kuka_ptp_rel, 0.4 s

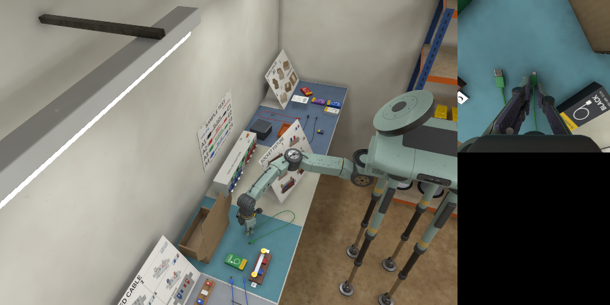R joints -6 98 -95 69 99 -89 24, 704 412 18, 0 0 -100, 78 -63 0, 11. Torso joints 601. Base. Camera 319 1260 1517, 33 -63 -70, -91 -40 -8

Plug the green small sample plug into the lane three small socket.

PTP_REL {A1 0.00, A2 0.21, A3 0.19, A4 -0.04, A5 0.12, A6 -0.25, A7 -0.01}
GRIP(0.3)
